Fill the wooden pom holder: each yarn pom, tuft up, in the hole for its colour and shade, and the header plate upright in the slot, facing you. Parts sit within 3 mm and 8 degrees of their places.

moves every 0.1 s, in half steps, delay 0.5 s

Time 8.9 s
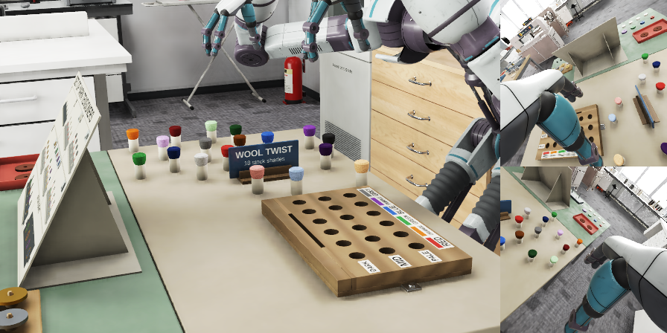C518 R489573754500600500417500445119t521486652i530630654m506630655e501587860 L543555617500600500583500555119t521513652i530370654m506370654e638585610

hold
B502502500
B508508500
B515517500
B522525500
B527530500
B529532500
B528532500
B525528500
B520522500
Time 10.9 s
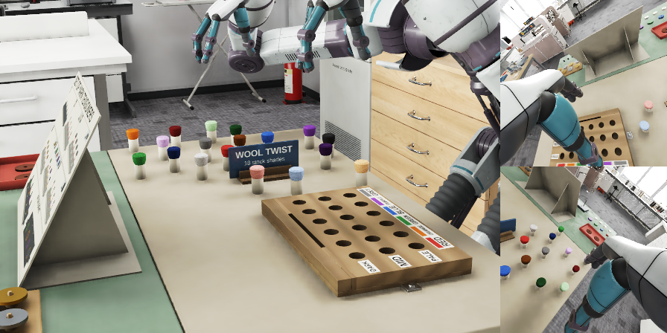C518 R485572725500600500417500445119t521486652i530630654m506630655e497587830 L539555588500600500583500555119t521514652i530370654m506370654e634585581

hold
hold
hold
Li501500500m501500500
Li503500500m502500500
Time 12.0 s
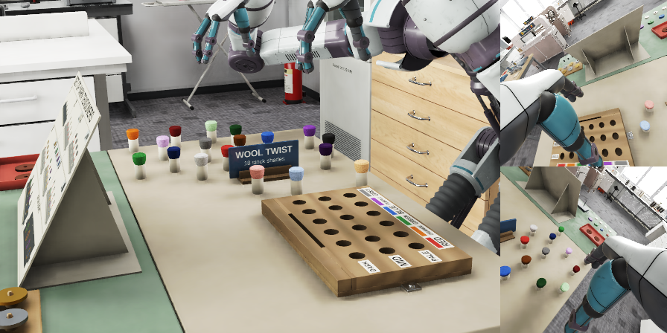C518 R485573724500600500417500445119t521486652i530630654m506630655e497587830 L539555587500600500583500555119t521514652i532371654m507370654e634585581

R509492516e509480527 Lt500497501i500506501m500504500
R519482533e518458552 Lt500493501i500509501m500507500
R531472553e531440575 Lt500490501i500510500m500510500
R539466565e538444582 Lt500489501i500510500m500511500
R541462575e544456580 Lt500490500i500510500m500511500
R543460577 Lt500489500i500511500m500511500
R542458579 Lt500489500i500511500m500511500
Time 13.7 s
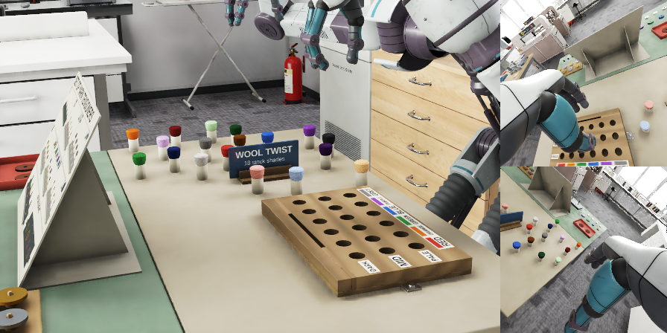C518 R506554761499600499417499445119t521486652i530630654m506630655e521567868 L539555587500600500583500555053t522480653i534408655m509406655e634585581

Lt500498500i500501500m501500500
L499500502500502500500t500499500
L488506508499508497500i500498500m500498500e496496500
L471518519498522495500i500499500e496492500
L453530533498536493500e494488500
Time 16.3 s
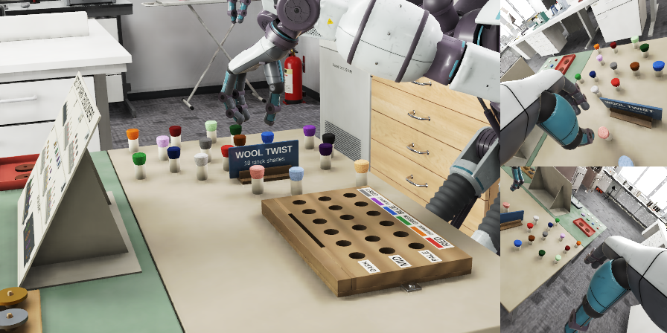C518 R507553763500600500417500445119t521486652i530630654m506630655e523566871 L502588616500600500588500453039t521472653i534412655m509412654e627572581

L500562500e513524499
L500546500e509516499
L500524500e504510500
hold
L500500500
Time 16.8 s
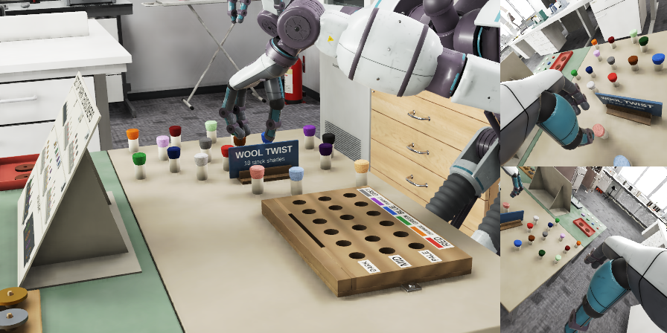C518 R507553763500600500417500445119t521486652i530630654m506630655e523566871 L502598616500600500588500453039t521472653i534412655m509412654e629577581

hold
L500502500
L500512500
L501524498
L501534498
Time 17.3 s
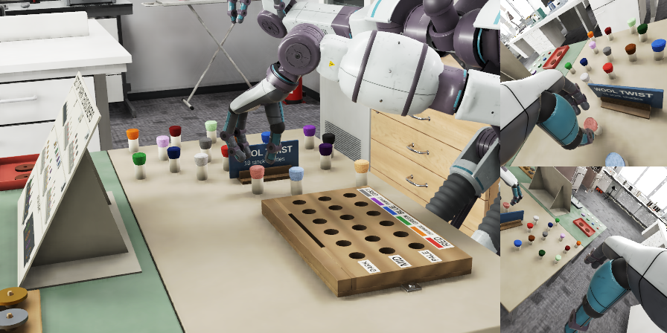C518 R507553763500600500417500445119t521486652i530630654m506630655e523566871 L502608616500600500588500453039t521472653i534412655m509412654e631581581

L501538498t500498500i500502500m500501500
L500534500t500494500i500505500m500504500
L500528500
Lt500495500i500505500m500504500
L500506500t500496500i500505500m500504500
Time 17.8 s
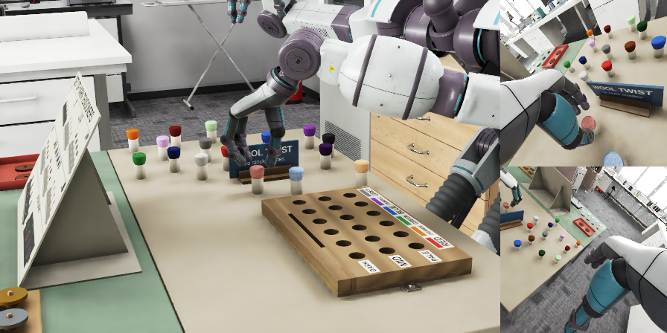C518 R507553763500600500417500445119t521486652i530630654m506630655e523566871 L502611616500600500588500453039t521472653i534412655m509412654e631582581

Lt500496500i500505500m500504500
Lt500496500i500505500m500504500
Lt500496500i500505500m500504500
Lt500496500i500505500m500504500
Lt499500500i500501500m500504501
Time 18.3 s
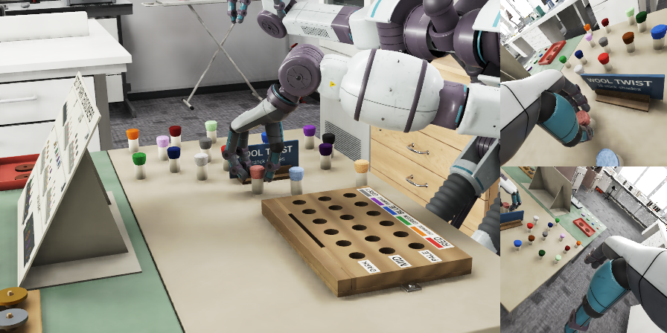C518 R507553763500600500417500445119t521486652i530630654m506630655e523566871 L502618616500600500588500453028t522466653i534418655m509416654e632586581

L500494500m500504500
L503474497t500497499i499503499m500500499
L508452490t501492498i499505499m500500499
L524440467t501491498m500500499e521470491
L541442439m500502499e537470487
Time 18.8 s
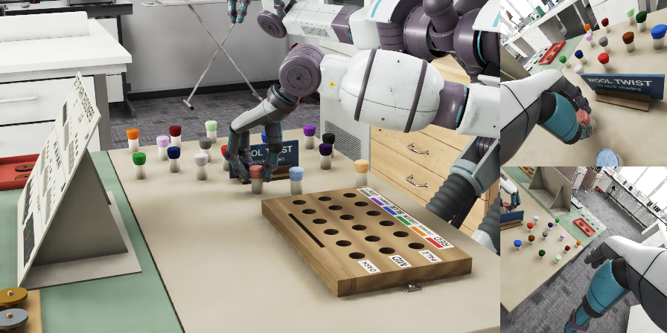C518 R507553763500600500417500445119t521486652i530630654m506630655e523566871 L502618616500600500588500453018t522462654i534424655m509422654e632586581

L559456416t501492498i499505498m500503499e558478484
L565474407e566490485
L566488404t501491498i499506498e567494488
L566496406t501490498m500504499e562496490
R499500502 L566498404e563498493
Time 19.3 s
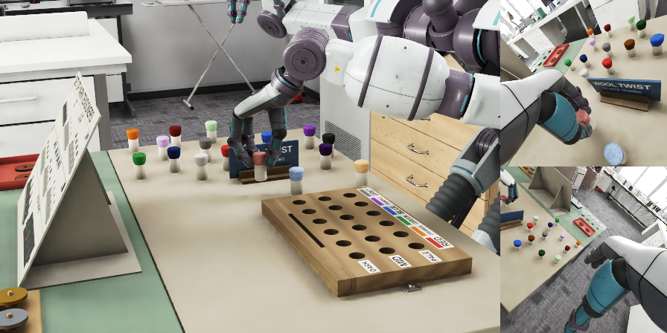C518 R506553763500600500417500445119t521486652i530630654m506630655e523565871 L505609612500600500588500453017t521461653i534424655m509422654e634583580

L568500404e556498494
L568498404e555496496
L568502404e548496498
L566502404e546494499
L566500404
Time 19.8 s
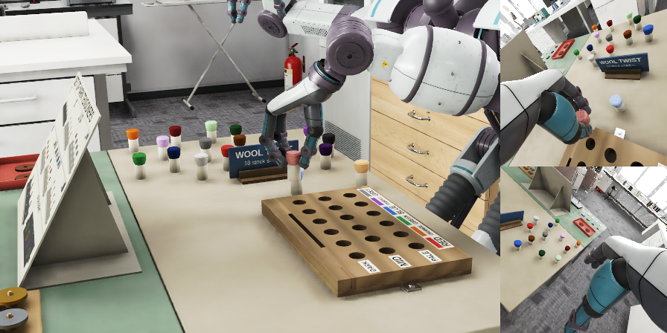C518 R507553763500600500417500445119t521486652i530630654m506630655e524565871 L522603588500600500588500453016t521460653i534425655m509423654e650579577

L568500404
L566500404
L566502404e523492501
L566502404e519490501
L565504407e513490501
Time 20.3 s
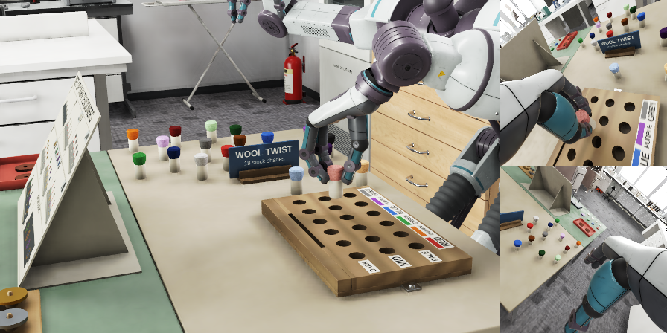C518 R507553763500600500417500445119t521486652i530630654m506630655e524565871 L539603563500600500588501453016t521460653i534425655m509423654e663579576

L559506416
L545514436
L529522460
L512518481
hold
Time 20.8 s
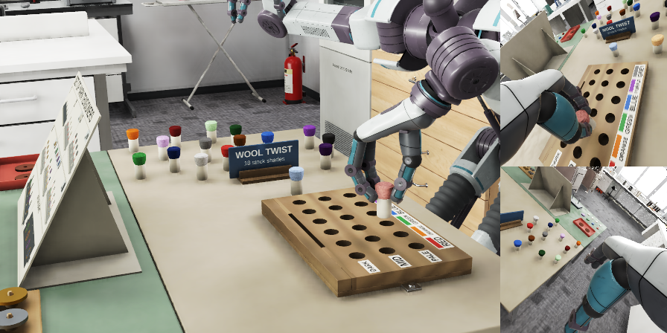C518 R507553763500600500417500445119t521486652i530630654m506630655e524565871 L556604538499600501588501453016t521460653i534425655m509423654e670577576

hold
hold
L499506502
L501514503
L501520503
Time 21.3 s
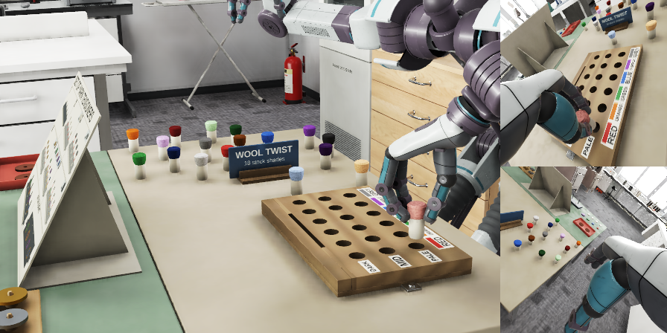C518 R507553763500600500417500445119t521486652i530630654m506630655e524565871 L565607526500600501588501453016t521460653i534425655m509423654e671577576

L500520500
L500522500
L500524500t502493498i499505499m500503499
L500526500t501498500i500502500m500501500
L500524500t500501500i500499500m500499500
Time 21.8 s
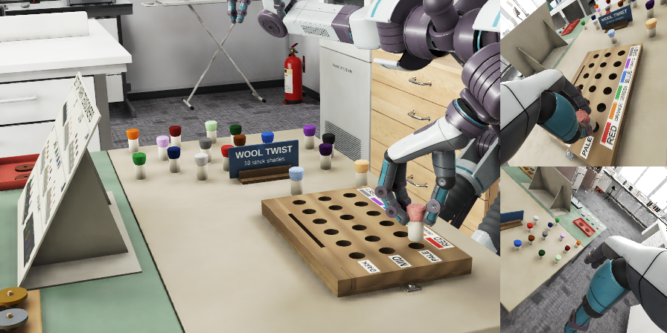C518 R507553763500600500417500445119t521486652i530630654m506630655e524565871 L565609526500600500588500453016t521460653i534425655m509423654e672578576

L500516500
Li500499500m500499500
Lt500501500i500499500m500498500
Lt500503500i500496500m500496500
Lt500507500i500493500m500493500
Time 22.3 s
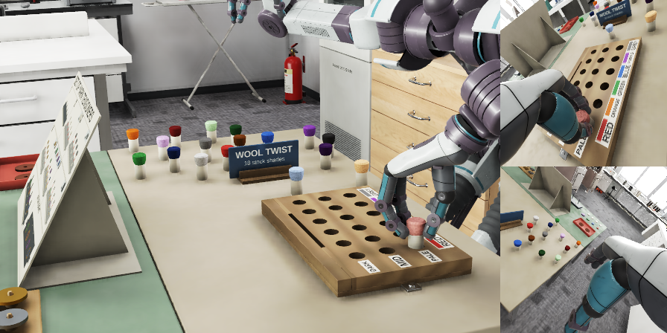C518 R507553763500600500417500445119t521486652i530630654m506630655e524565871 L565616526500600500588500453018t521462654i534424655m509423654e673581576

Lt500509500i500490500m500491500
hold
Lm500497500
hold
hold
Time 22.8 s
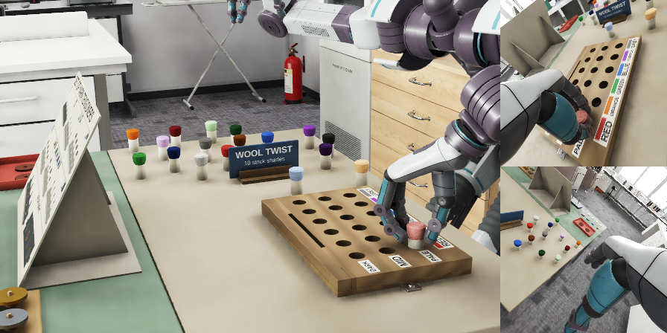C518 R507553763500600500417500445119t521486652i530630654m506630655e524565871 L565616526500600500588500453023t521464654i534421655m509419654e673581576

L500490500
L500466500e499480497
L493442512
L479432537
L460440564
L448458583
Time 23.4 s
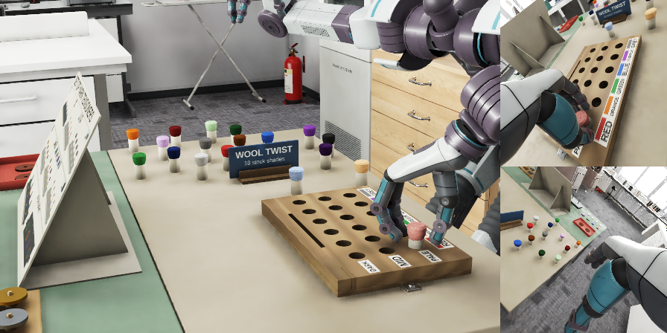C518 R507553763500600500417500445119t521486652i530630654m506630655e524565871 L565616526500600500588500453039t521472654i534412655m509412654e673581576

L441478595
L439492599502500501500e491504501
L439498599e487500499
L439500599e483500500
L439500599
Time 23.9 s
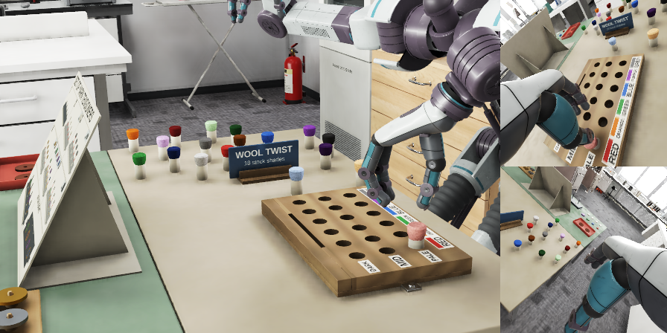C518 R507552763500600500417500445119t521486652i530630654m506630655e523565871 L559602535500600500588500453039t521472654i534412655m509412654e672577576

L439500599
L439502599
L439502599e463502500
L439500600e454500501
L439498599e452500502
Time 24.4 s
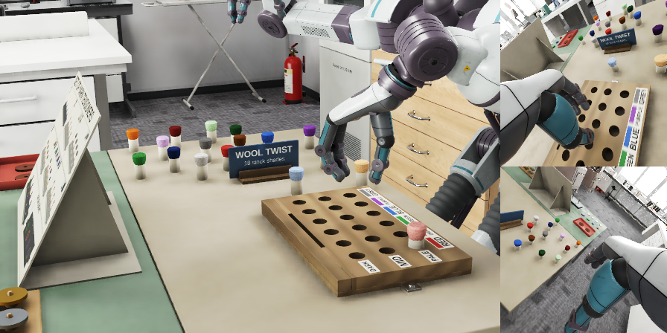C518 R507552763500600500417500445119t521486652i530630654m506630655e523565871 L544600561500600500588500453039t521472654i534412655m509412654e668577576

L439498599e447502505
L439500599e441502507
L439500600e436502509
L439500599e435504511
L441500599e430500513
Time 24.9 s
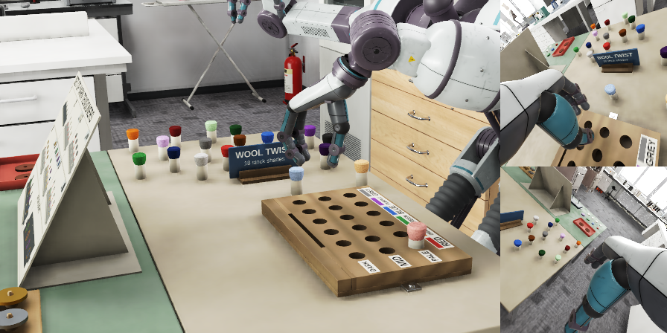C518 R507553763500600500417500445119t521486652i530630654m506630655e523566871 L528600586500600500588500453039t521472654i534412655m509412654e658578576

L439500599e427498516
L439500599e428498519
L440500601e427500522
L440502601e423496525
L439504599e422496529
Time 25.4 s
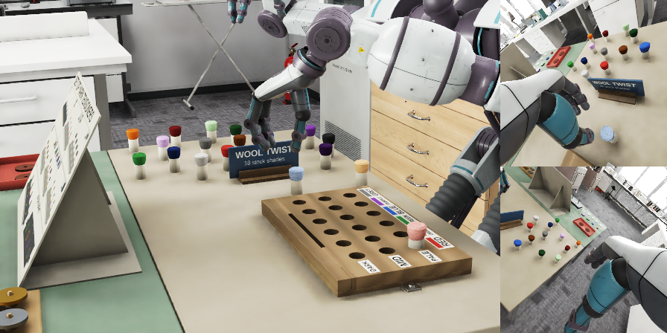C518 R507553763500600500417500445119t521486652i530630654m506630655e524565871 L513600612500600500588500453039t521472654i534412655m509412654e642578578

L441510595e425498531
L444516592
L454526577
L469534552
L483532528
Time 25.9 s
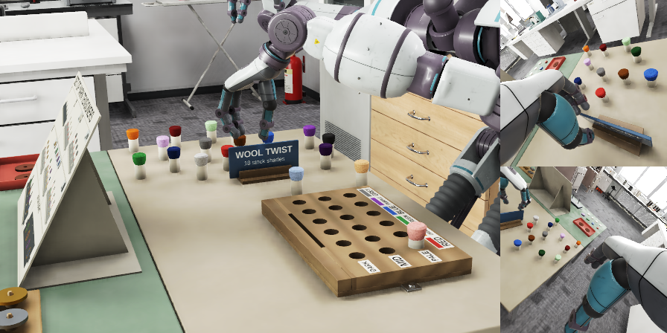C518 R507553763500600500417500445119t521486652i530630654m506630655e523565871 L497601637500600500588500453039t521472654i534412655m509412654e623578583

L494518510
hold
hold
hold
L500512500
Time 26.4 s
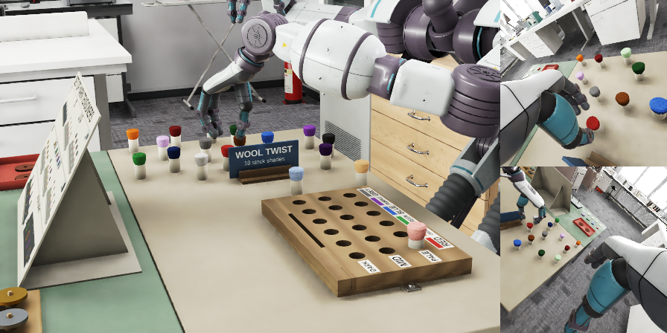C518 R506553763500600500417500445119t521486652i530630654m506630655e523566871 L486607656501600500588499453039t521472654i534412655m509412654e606579591

L503524499
L503536499
L501540498t500495499i500503499m500502500e507514498
L500536500t500492499i500507499m500505500
L500526500t500493500i500506500
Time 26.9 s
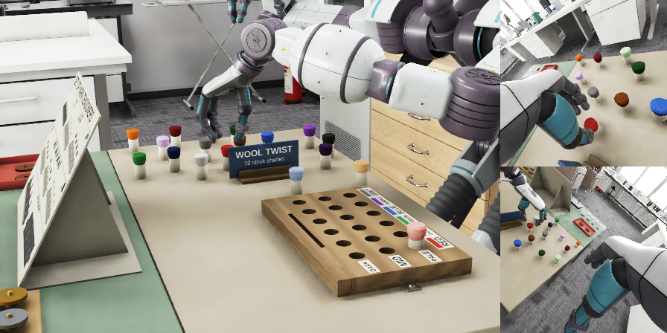C518 R507553763500600500417500445119t521486652i530630654m506630655e523566871 L485608657500600500588500453039t521472654i534412655m509412654e605580592

L500514500t500496500m500505500
Lt500497500i500504500m500505500
L500500500t500496500i500505500m500505500
Li500505500m500505500
Lt500496500i500505500m500505500
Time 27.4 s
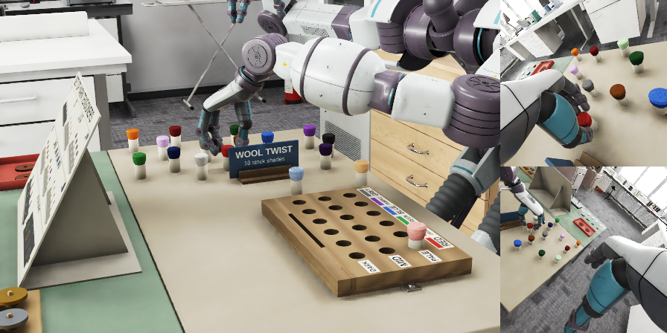C518 R507553763500600500417500445119t521486652i530630654m506630655e523565871 L486617657500600500588500453030t521467653i534417654m509415654e607584591

Lt500501500i500506500m500505500
Lt500497499i499501499m500501499
L500496500t501492498i499502499m500501499
L500476500t501487497i499502499m500501499
L501450496t501489497m500503499
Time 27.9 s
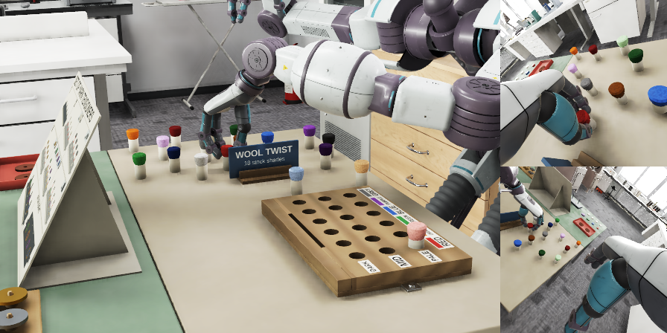C518 R507553763500600500417500445119t521486652i530630654m506630655e523565871 L486618657500600500588500453019t521462653i534423655m509422655e607585591

L508424486i499505498m499505498
L516414470i499506498e513454488
L527418444e530456480
Re500498500 L537434424e545468475
L544456410e556486473
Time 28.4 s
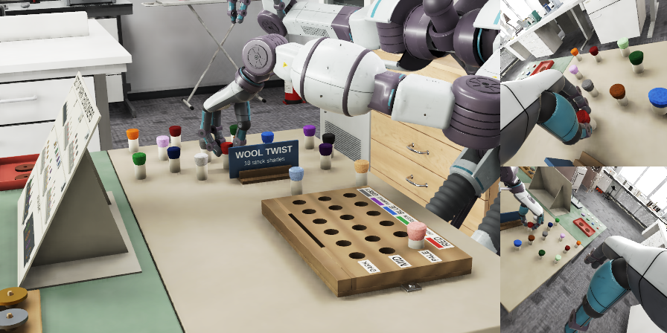C518 R507553763500600500417500445119t521486652i530630654m506630655e523565871 L486615657500600500588500453017t521460653i534423655m509423655e607584591

L547470403e565494472
L551488400e567500473
L551496400e563502476
L549498399e565502478
L549500399e561500481
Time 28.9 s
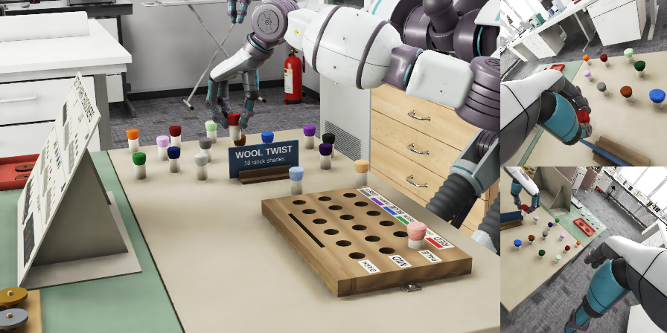C518 R507552763500600500417500445119t521486652i530630654m506630655e523565871 L492596644499600500588500453016t521460653i534424654m508423654e612575588

L551502398e561500483
L551502398
L549500399
L548500401
L549498399e546496492
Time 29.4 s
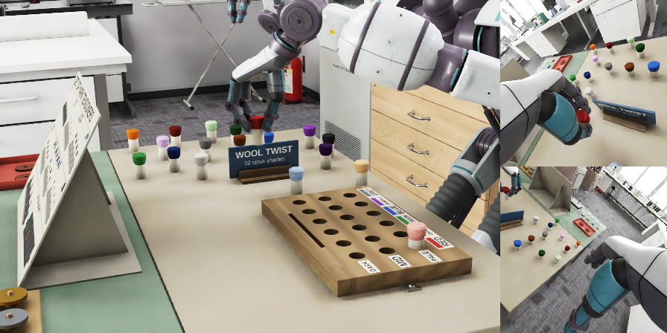C518 R507553763500600500417500445119t521486652i530630654m506630655e524565871 L504593619499600500588501453016t521460653i534424654m508423654e629575581

L551500400e543494494
L551500400e541494495
L551502400e534500496
L550500397e529496497
L549500399e522496498
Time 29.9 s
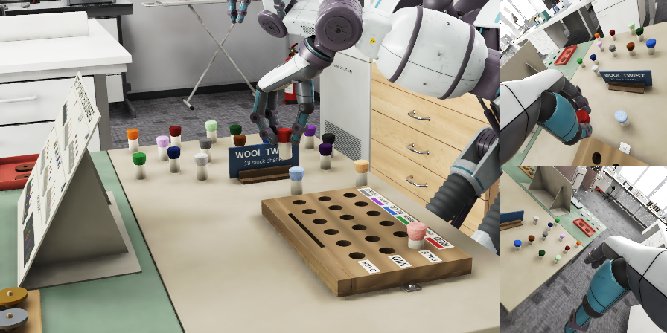C518 R507553763500600500417500445119t521486652i530630654m506630655e524565871 L517593593499600501588501453016t521461653i534424654m508423654e644576577

L551500400e516494498
L550500401e513492499
L551502400e507492498
L549504399t500491498e503490499
L548512401e498490499
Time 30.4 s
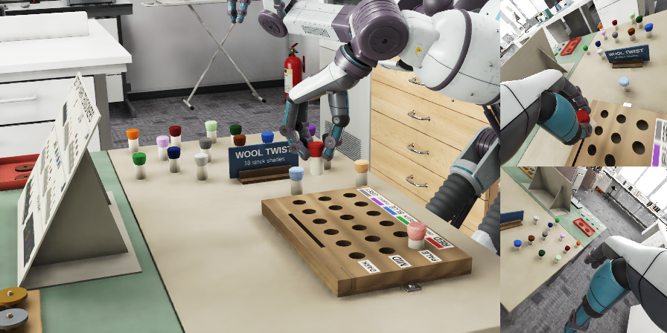C518 R507553763500600500417500445119t521486652i530630654m506630655e524565871 L530593566499600501588501453016t521461653i534424654m508423654e654575576

L547520404
L543534414
L535550428
L520554454
L508550480
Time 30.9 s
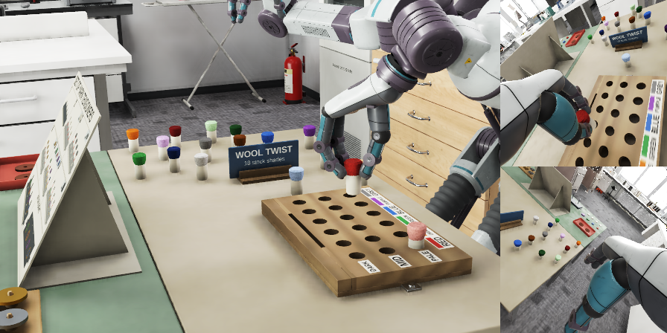C518 R507553763500600500417500445119t521486652i530630654m506630655e524565871 L543594540499600501588501453016t521461653i534424654m508423654e657574576

L501530496
L500510500
hold
hold
L502508501
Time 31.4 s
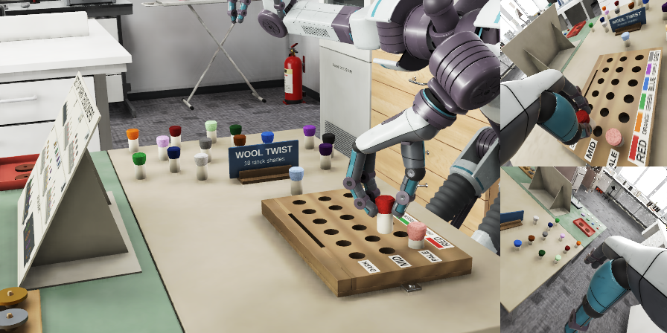C518 R507553763500600500417500445119t521486652i530630654m506630655e524565871 L552604523499600501588501453016t521461653i534424654m508423654e655575576

L504514501
L504518501
L502520501
L500522500
L498522499
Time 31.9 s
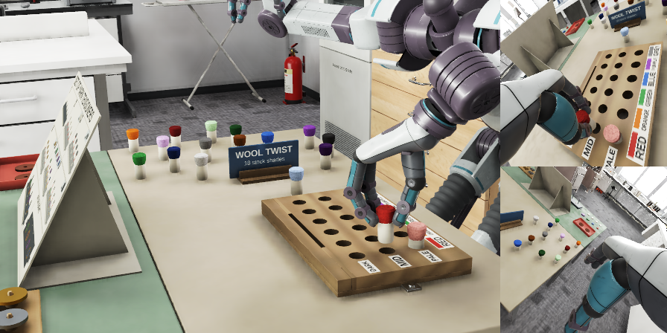C518 R507553763500600500417500445119t521486652i530630654m506630655e524565871 L552607522500600500588500453016t521461653i534424654m508423654e655577576

L500516500
hold
L500500500
hold
L500502500t500493498i499504499m500503499
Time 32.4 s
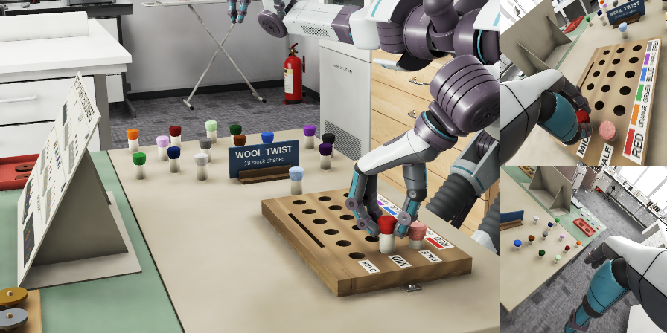C518 R507553763500600500417500445119t521486652i530630654m506630655e524565871 L552612523500600501588500453016t521461653i534424654m508423654e657579576

L500510500t500498500i500501500m500501500e504496500
L500518500t500501500i500499500m500499500
L500514500
Lt500501500i500499500m500499500
Li500499500m500499500
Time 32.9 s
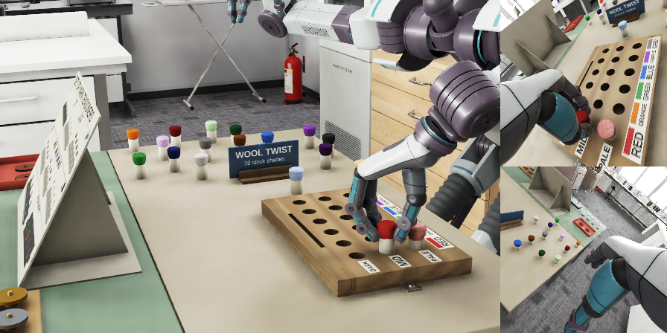C518 R507553763500600500417500445119t521486652i530630654m506630655e524565871 L552613523500600501588500453016t521461653i534424654m508423654e657580576

Lt500503500i500497500m500497500
Lt501507500i500493500m500493500
Lt501509500i500490500m500491500
hold
hold
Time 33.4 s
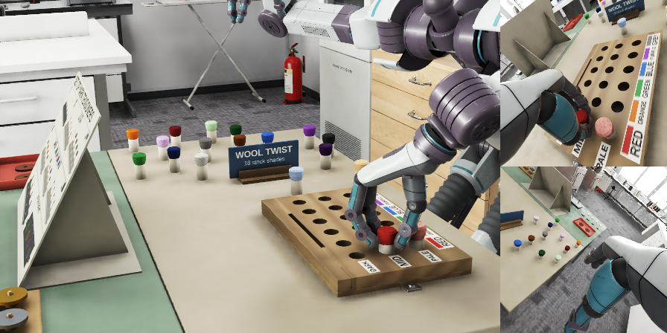C518 R507553763500600500417500445119t521486652i530630654m506630655e524565871 L552616523500600501588500453020t520463653i534423655m508422654e658580576

Lt500501500
L500496500
L500476500
L498452506
L485436526
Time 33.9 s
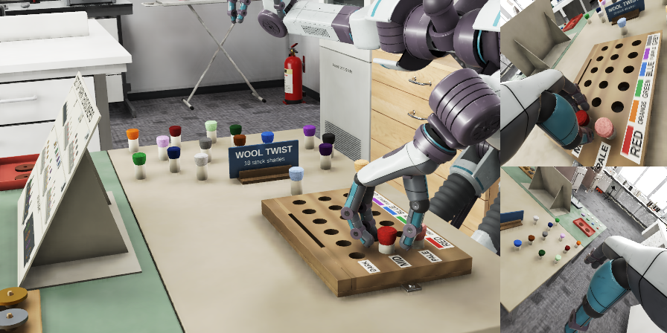C518 R507553763500600500417500445119t521486652i530630654m506630655e524565871 L552616523500600501588500453039t521472653i534412655m509413654e658580576

L470436553
L456450577e504490500
L449470591e503496499
L444486598e502502501
L444494598e496506500
L446498599e491506501
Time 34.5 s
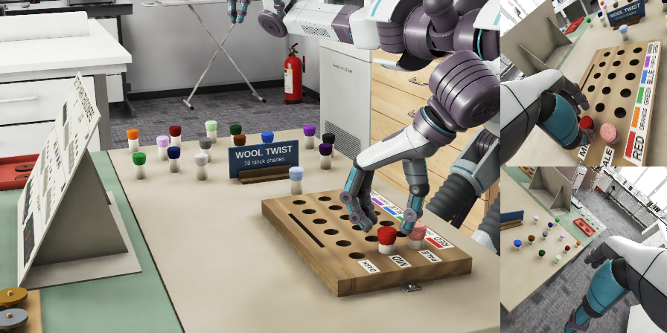C518 R507553763500600500417500445119t521486652i530630654m506630655e524565871 L551608524500600501588500453039t521472653i534412655m509412654e657577576

L445500601e487506501
L442500602e480506503
L442502602e475506503
L443500600
L446502599
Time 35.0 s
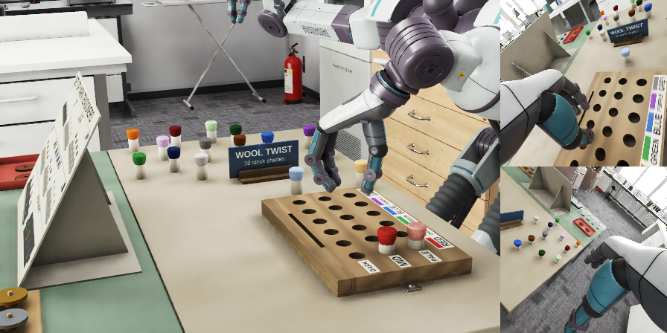C518 R507553763500600500417500445119t521486652i530630654m506630655e524565871 L539600547500600500588500453039t521472653i534412655m509412654e657576576

L443500600
L445500601e457502506
L443500600e456500508
L445498601e449498510
L443498600e445500513
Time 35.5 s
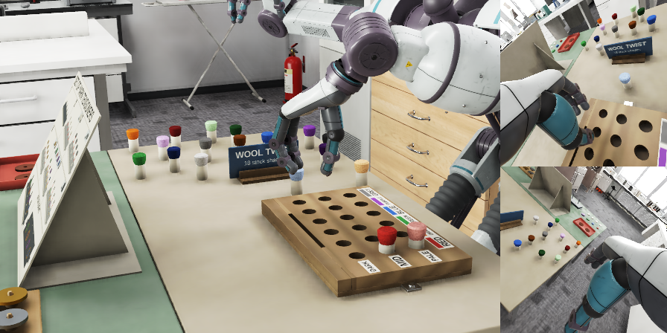C518 R507553763500600500417500445119t521486652i530630654m506630655e524565871 L524600573500600500588500453039t521472653i534412655m509412654e651578576

L445500601e440500515
L443500600e439498517
L445502601e436498520
L443500600e433496523
L445498601e431496527
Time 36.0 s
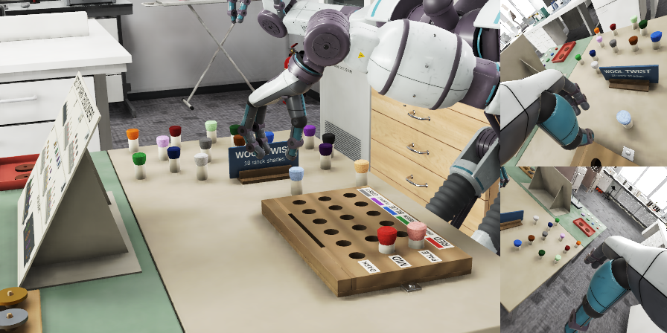C518 R507552763500600500417500445119t521486652i530630654m506630655e524565871 L510600599500600500588500453039t521472653i534412655m509412654e639578578

L445500601e428494529
L445500601
L443502600
L443498600
L445500601e427490544
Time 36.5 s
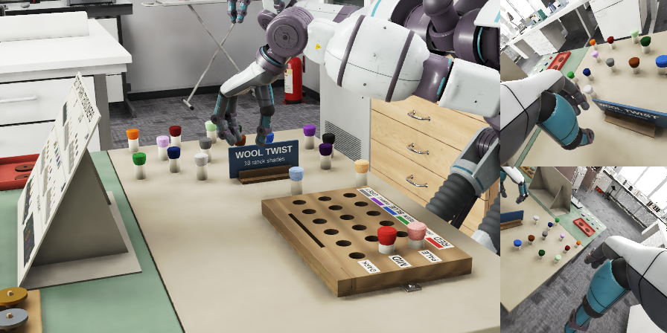C518 R507552763500600500417500445119t521486652i530630654m506630655e524565871 L496600625500600500588500453039t521472653i534412655m509412654e622577583

L445500601e428486547
L445500601e428488551
L445500601e428492555
L443500600e429492560
L443500600e429492564
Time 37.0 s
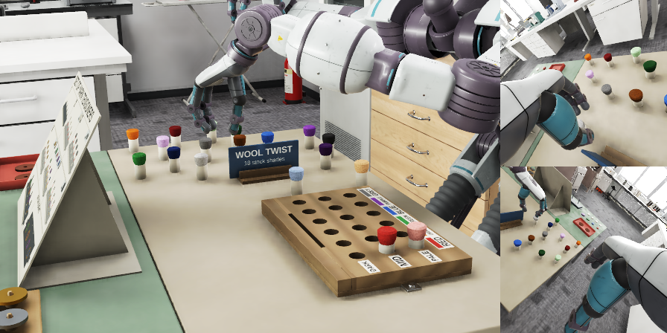C518 R507553763500600500417500445119t521486652i530630654m506630655e523565871 L481600651500600500588500453039t521472653i534412655m509412654e603576593

L445502601e436492565
L446506599e436494569
L448516593e443498568
L453524585e448504565
L467530562e466510547
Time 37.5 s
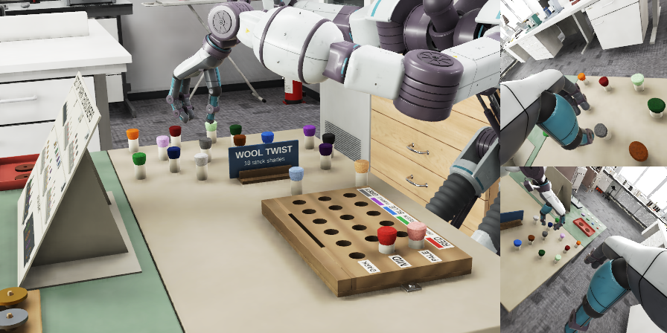C518 R507553763500600500417500445119t521486652i530630654m506630655e524565871 L467600677501600500588500453039t521472653i534412655m509412654e584573606

L479534537
L490524513
hold
hold
L500500500
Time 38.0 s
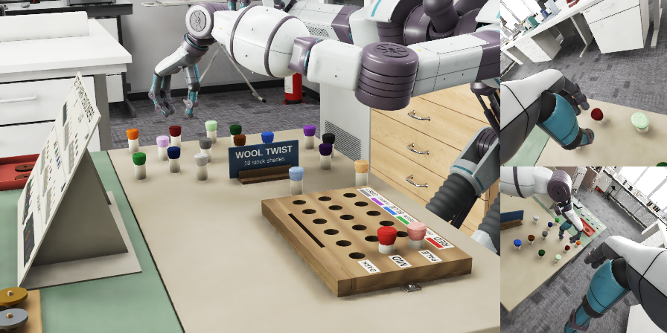C518 R507553763500600500417500445119t521486652i530630654m506630655e524565871 L453603701501600500588499453039t521472653i534412655m509412654e568572624

L500502500
L500512500
L503522499
L502534501
L500540500t500498500i500502500m501502500
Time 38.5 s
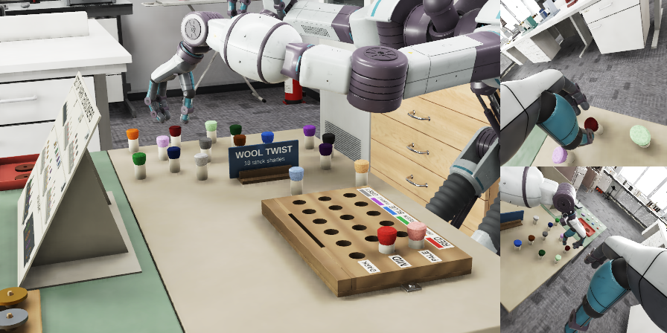C518 R507553763500600500417500445119t521486652i530630654m506630655e524565871 L451608706500600500588500453039t521472653i534412655m509412654e565574628

L500538500t500494500i500505500m501505500
L501528498i500505500
L500514500t500495500i500505500m500505500
Lt500496500i500505500m500505500
Lt500496500i500505500m500505500
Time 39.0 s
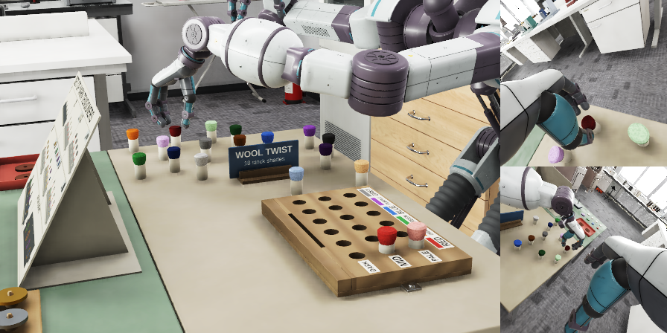C518 R507553763500600500417500445119t521486652i530630654m506630655e524565871 L451613706500600500588500453039t521472653i534412655m509412654e566578628

Lt500496500i500505500m500505500
Lt500496500i500505500m500505500
Lt500501500i500505500m500501500
Li500506500
L500496500t500495499i500501499m499502499
